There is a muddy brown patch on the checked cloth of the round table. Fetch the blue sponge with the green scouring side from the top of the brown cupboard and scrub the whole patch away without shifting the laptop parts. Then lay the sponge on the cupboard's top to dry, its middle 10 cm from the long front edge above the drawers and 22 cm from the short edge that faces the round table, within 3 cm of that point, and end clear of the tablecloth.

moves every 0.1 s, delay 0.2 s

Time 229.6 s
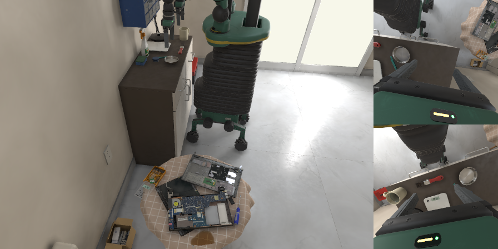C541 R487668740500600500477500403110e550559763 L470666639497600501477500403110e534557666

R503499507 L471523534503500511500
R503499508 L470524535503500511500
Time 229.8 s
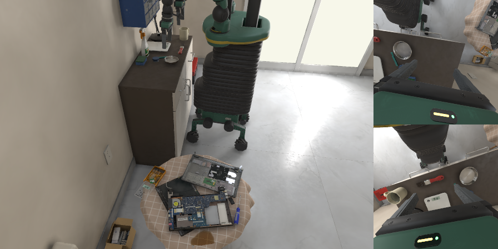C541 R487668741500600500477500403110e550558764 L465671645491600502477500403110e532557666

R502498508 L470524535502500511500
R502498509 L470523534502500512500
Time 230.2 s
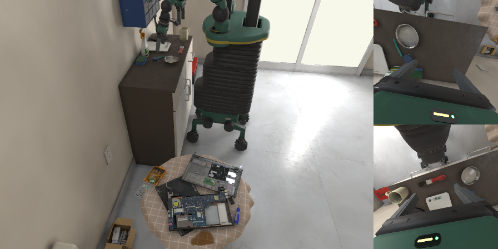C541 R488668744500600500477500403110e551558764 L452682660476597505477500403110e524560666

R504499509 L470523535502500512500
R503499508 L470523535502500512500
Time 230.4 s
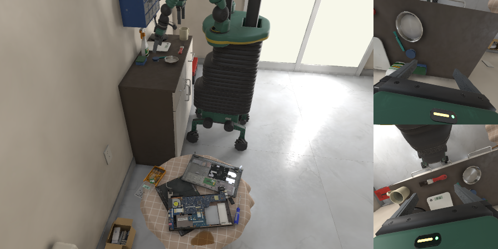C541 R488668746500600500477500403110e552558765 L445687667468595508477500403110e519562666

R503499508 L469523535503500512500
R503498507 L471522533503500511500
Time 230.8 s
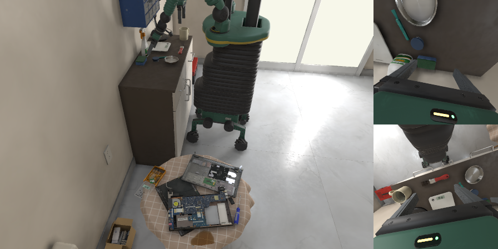C541 R489668750500600500477500403110e553557766 L432698681454588511477500403110e506570665

R502499504 L485510518502500507500
L492505510
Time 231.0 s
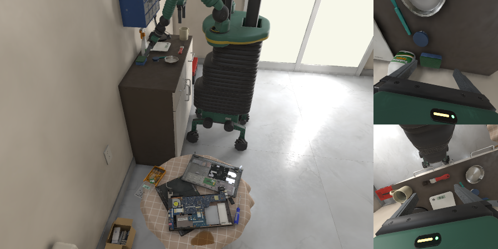C541 R489668751500600500477500403110e553557766 L427703687448585512477500403110e500576666

L498501505500500502500
hold
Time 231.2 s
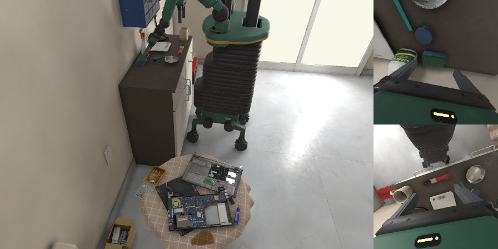C541 R489668751500600500477500403110e554557767 L424705690445582513478500403110e497580665

hold
hold
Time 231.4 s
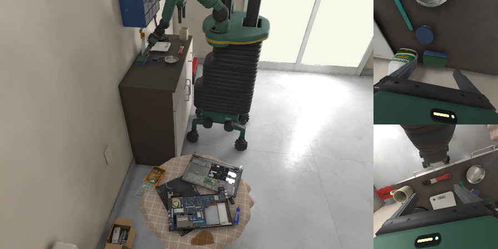C541 R489668751500600500477500403110e554557767 L424706691444582513478500403110e496581666

hold
hold
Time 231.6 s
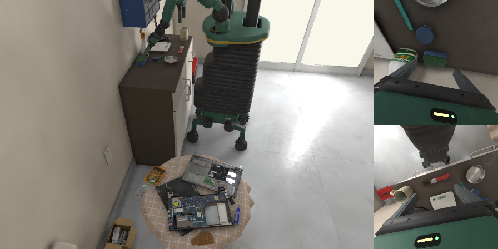C541 R489668751500600500477500403110e554557767 L424705691444582513478500403110e496581666

R503498501 L502496501
hold
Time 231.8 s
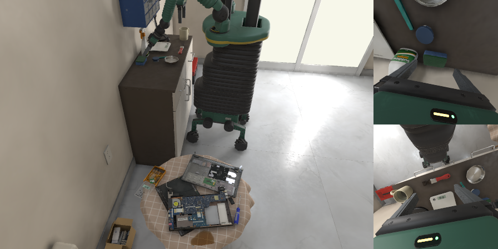C541 R489668751500600500477500403110e554557767 L424705691444582513478500403110e496581666

R502498501
hold
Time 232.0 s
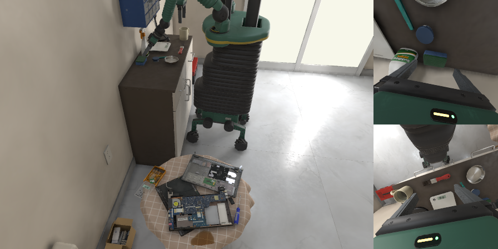C541 R490668751500600500477500403110e554557767 L424705691444582513478500403110e496580666

hold
L494507503500498500500
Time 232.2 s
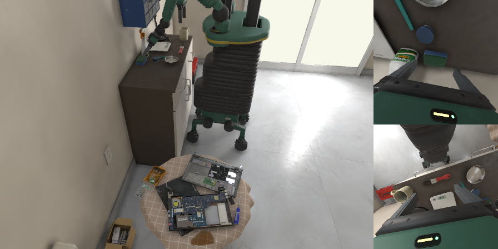C541 R490668751500600500477500403110e554557767 L424705691444582513478500403110e496580666

L488515505500496500500
L483520507500496500500
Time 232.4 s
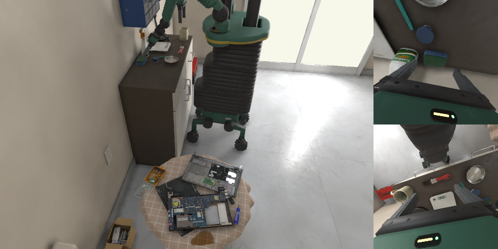C541 R490668751500600500477500403110e554557767 L423705691444582513478500402110e496580666

L482523507500496500500
L482524505500497500500
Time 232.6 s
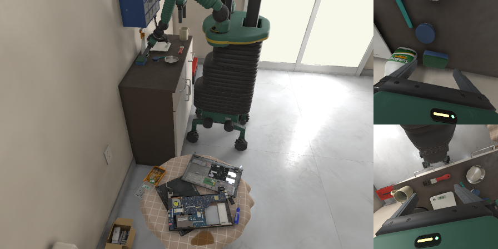C541 R490668751500600500477500403110e554557767 L420710692444582511481500402110e493583668

L484522504500498501500
L487519503
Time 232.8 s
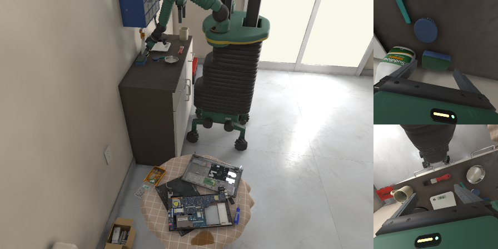C541 R490668751500600500477500403110e554557767 L416715694444582510484500401110e489589671

L490515502
L495507502
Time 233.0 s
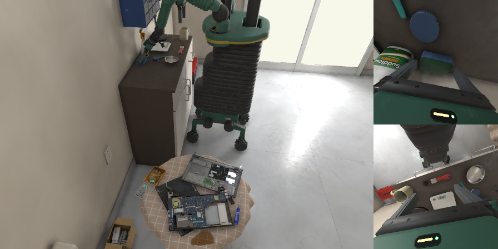C541 R490668751500600500477500403110e554557767 L412720695444582509485500401110e486594673

L499501501
hold
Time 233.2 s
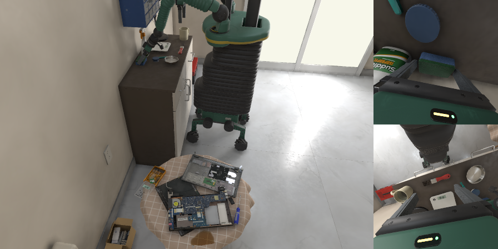C541 R490668751500600500477500403110e554557767 L410724695443582509485500401110e484598674

L501498500500500500460
L501498500500500500460
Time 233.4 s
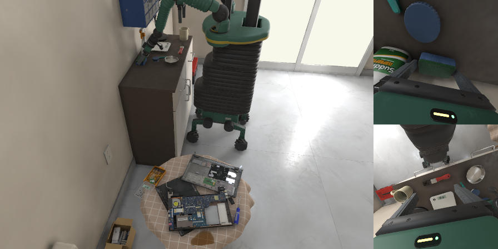C541 R490668751500600500477500403110e554557767 L410724695443582509485500401110e483599674

L501498501500500500460
L501498501500500500466
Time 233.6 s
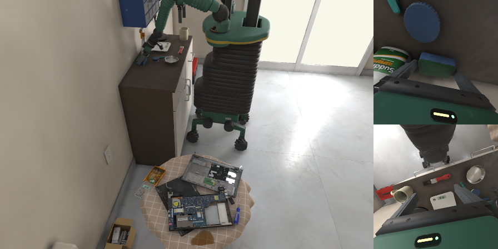C541 R490668751500600500477500403110e554557767 L410724695443582509485500401103e483599674

hold
hold
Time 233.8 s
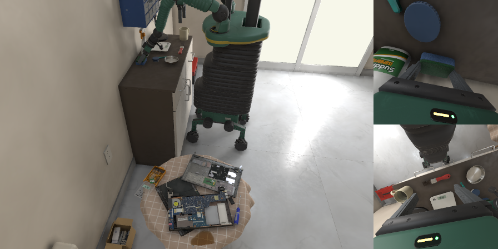C541 R490668751500600500477500403110e554557767 L410724695443582509485500401075e483599674

hold
hold
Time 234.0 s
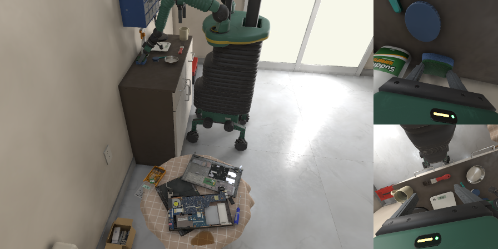C541 R490668751500600500477500403110e554557767 L410723695443582509485500401064e483599674

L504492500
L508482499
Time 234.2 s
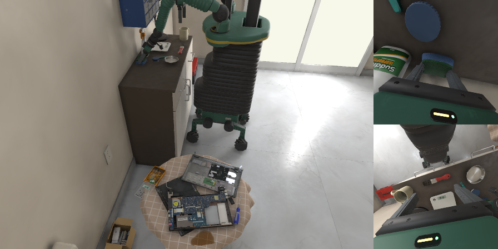C541 R490668751500600500477500403110e554557767 L410723695443582509485500401064e483599674

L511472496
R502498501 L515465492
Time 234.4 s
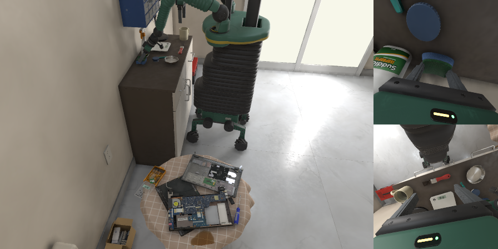C541 R490668751500600500477500403110e554557767 L411721695443582509485500401063e484598674

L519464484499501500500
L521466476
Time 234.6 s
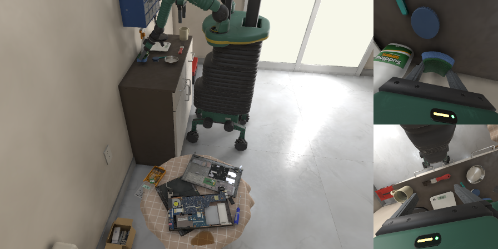C541 R490668751500600500477500403110e554557767 L413715694443582509485500401068e487593673

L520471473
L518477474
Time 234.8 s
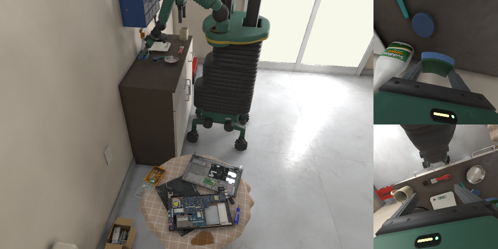C541 R490668752500600500477500403110e554557767 L417708690443582509484499401077e491585671

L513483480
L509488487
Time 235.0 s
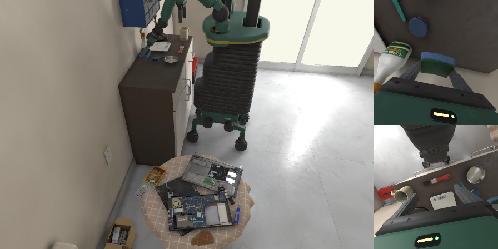C541 R490668751500600500477500403110e554557767 L421702684443582509484499401084e497580666

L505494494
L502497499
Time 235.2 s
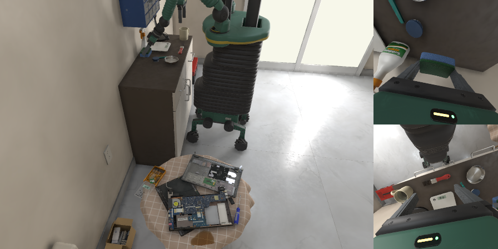C541 R490668751500600500477500403110e554557767 L424699680443582509484499401089e500576663

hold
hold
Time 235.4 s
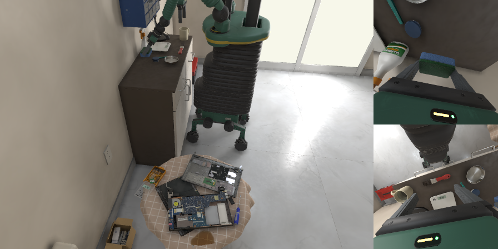C541 R490668751500600500477500403110e554557767 L424698679443582509484500401087e502575661

hold
hold
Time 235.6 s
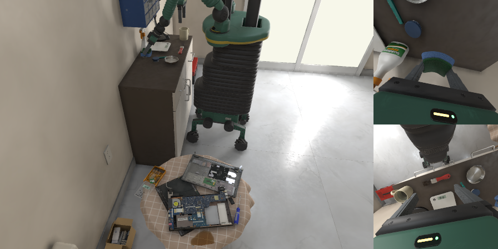C541 R490668751500600500477500403110e554557767 L424698679444582509484500401063e502575661

B498501500
B495504500
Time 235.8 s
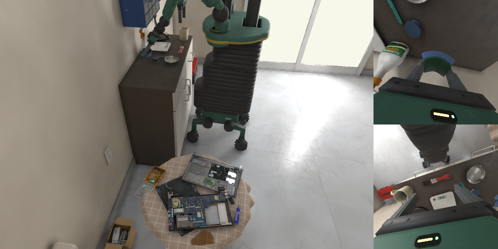C541 R490668751500600500477500403110e554557767 L424698679444582509484500401063e502575661

L502498500 B490508501
B484512501
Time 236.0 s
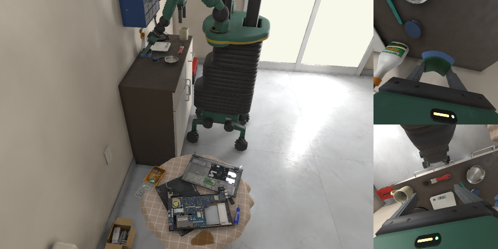C541 R490668751500600500477500403110e554557767 L424699679444582509484499401063e502575661

B479515501
B475518501
